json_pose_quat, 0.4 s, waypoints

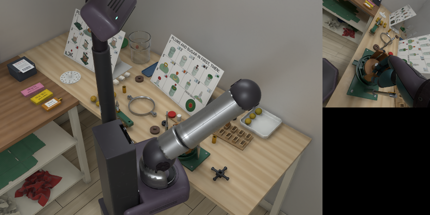R 316 227 123, -2 -9 -100, -19 98 -8, 6, tips 15 36 125, 21 58 125, 4 55 123, -10 40 66, -22 39 59. Base. Camera -295 -740 1391, 32 66 -68, 90 -43 1
{"arm": {"position": [0.316, 0.227, 0.123], "rotation": [0.014, 0.097, -0.994, 0.042], "gripper": 0.006, "thumb": [0.015, 0.036, 0.125], "index": [0.021, 0.058, 0.125], "middle": [0.004, 0.055, 0.123], "ring": [-0.010, 0.040, 0.066], "little": [-0.022, 0.039, 0.059]}, "base": [0.000, 0.000, 0.000]}

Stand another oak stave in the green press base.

{"arm": {"position": [0.316, 0.228, 0.131], "rotation": [0.014, 0.096, -0.994, 0.042], "gripper": 0.004, "little": [-0.021, 0.039, 0.059]}}
